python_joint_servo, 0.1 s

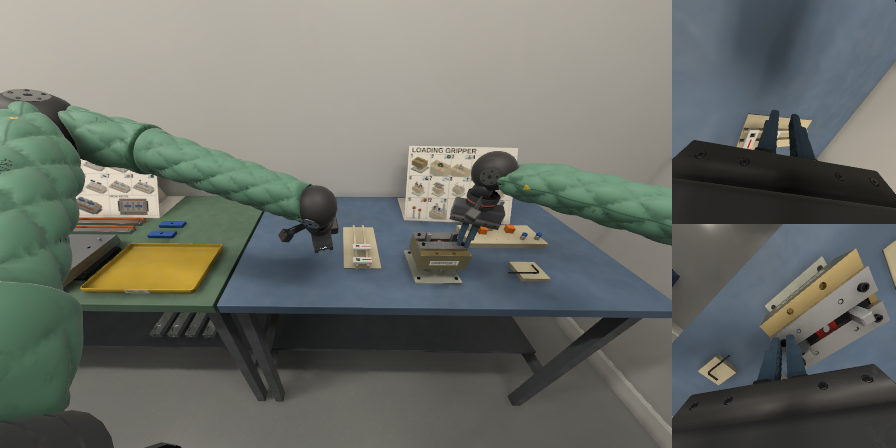R joints 91 52 -88 115 -88 92 76, 701 -220 128, 0 0 -100, 23 97 0, 9. L joints 113 48 -117 137 63 -78 -154, 628 173 115, 49 11 -87, 79 38 49, 15. Torso joints 611. Base. Camera 148 20 536, 79 19 -58, 23 -97 0
right.servo_j([1.591, 0.909, -1.533, 2.008, -1.544, 1.613, 1.331])
right.gripper.move(0.009)
left.servo_j([1.978, 0.835, -2.046, 2.384, 1.101, -1.370, -2.681])
left.gripper.move(0.015)
torso.move(0.611)
base.move(0.000, 0.000, 0.000)

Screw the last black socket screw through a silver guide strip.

right.servo_j([1.632, 0.908, -1.561, 2.005, -1.518, 1.606, 1.784])
right.gripper.move(0.000)
left.servo_j([1.992, 0.838, -2.037, 2.384, 1.123, -1.374, -2.691])
torso.move(0.600)
